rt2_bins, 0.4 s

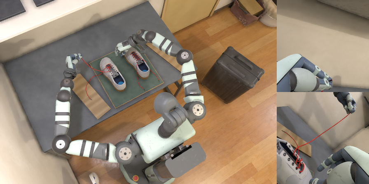R 622 -66 933, 3 30 -95, 24 92 30, 9, tips 12 24 105, 13 54 106, 5 36 63, -8 34 56. L 643 164 1092, 28 -88 -38, -96 -25 -14, 0, tips 10 -36 105, 16 -41 105, 5 -38 54, -8 -36 48. Base. Camera -30 280 2260, 27 -23 -94, -51 -86 6

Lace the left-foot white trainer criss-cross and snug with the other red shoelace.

0 128 128 128 128 128 128 227 128 128 128 128 128 128 128 128 128 128 128 128 117 113 61 165 114 84 255 128 128 128 128 128 128 128 128 128 128 128 128 128 128 128
